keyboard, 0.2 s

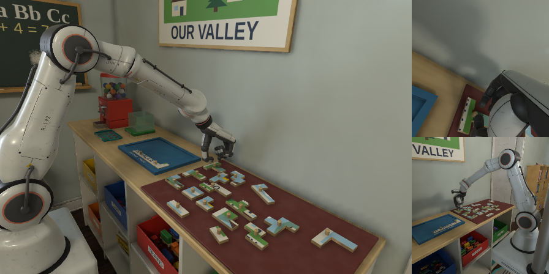R 65 439 945, 0 100 -1, 86 0 51, 8, tips 24 45 155, 25 88 157, 9 61 105, -14 57 94, -30 56 84. Base. Camera 479, 2 33 94, 100 -5 0

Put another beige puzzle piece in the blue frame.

> f1 x1
